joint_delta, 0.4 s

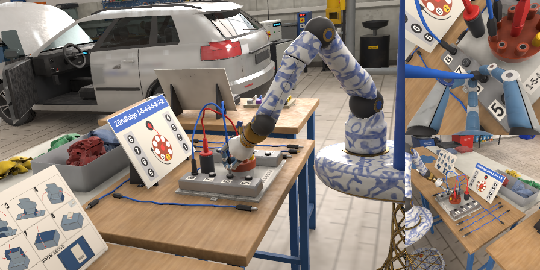R joints -55 33 -9 116 -71 42 -76, 502 224 936, 65 -32 -68, -75 -19 -63, 7, tips 0 -5 146, 21 9 145, -5 4 147. Torso joints 543. Base. Camera -46 1557 1496, 41 -86 -30, -91 -40 -9

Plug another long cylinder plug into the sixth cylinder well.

R504488500507499489502511t500522485i473488485m529482474 B500500500
